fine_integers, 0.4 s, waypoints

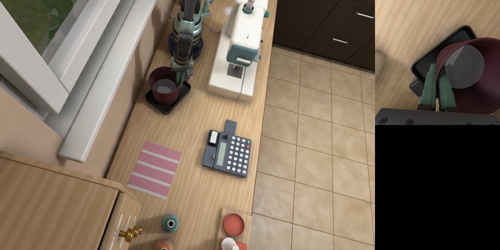R 224 -173 92, 11 -9 -99, -35 -94 4, 4. Camera 652 -491 908, -28 28 -92, 51 85 11
22435,-17301,9233,30219,-5439,1929,398

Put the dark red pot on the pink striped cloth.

22991,-16201,11381,30386,-5293,1796,6
